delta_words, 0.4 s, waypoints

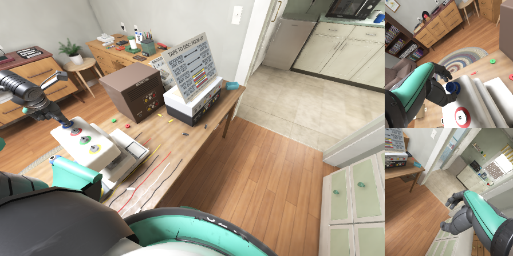R 475 99 62, 5 99 13, 33 -14 93, 44, tips 16 17 125, 24 76 125, 6 76 125, -10 40 66, -21 39 59. L -540 377 364, 1 100 1, 88 -1 -47, 37, tips 15 -21 124, 23 -73 125, 7 -73 125, -10 -40 66, -21 -39 59. Base. Head 20 48. Camera 643, -1 77 64, 100 2 0

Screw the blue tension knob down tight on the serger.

R right 0 open 1t500500500i500500500m500500500r500500499l500500500 L left 3 away 1 tipnear 1 ccw 40 close 8t500496500i500504500m500505500r500500500l500500500 B500500500
